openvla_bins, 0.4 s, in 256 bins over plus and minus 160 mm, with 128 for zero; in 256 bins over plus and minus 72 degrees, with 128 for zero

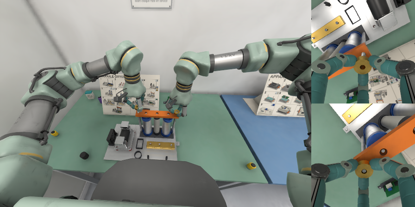R 107 42 515, -1 69 72, -33 -68 65, 21, tips 0 -17 145, 17 10 146, -15 10 146. L -89 15 507, 0 71 70, -100 -4 3, 21, tips 0 18 146, 17 -10 146, -15 -9 146. Base. Camera 1491, 0 -70 -72

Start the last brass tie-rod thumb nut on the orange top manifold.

128 128 128 128 128 128 11 128 128 128 128 128 128 128 128 128 128 130 128 129 128 128 11 128 128 128 128 128 128 128 128 128 128 128 128
